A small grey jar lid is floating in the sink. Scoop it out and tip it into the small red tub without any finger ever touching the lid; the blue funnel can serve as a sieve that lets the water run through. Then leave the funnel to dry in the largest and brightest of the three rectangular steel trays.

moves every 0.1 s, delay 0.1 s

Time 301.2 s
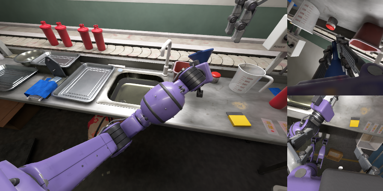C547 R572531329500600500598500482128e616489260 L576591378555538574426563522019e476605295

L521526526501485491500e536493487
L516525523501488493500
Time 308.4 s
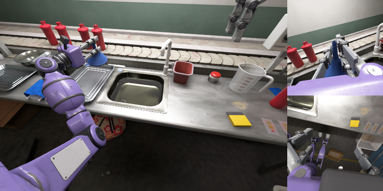C547 R572531329500600500598500482128e617489259 L431569406550497587587499450019e449609295

L458535499496496496500
L461537499496497496500e484501495
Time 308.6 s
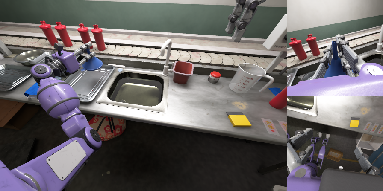C547 R572531329500600500598500482128e617489260 L422577406547498588588494453019e445611293

L469535498497497497500
L477533498497497498500
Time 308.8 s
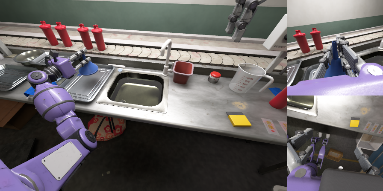C547 R572531329500600500598500482128e617489259 L413585406545498589589490455019e440611292

L485529499498498499500
L492524500499499499500
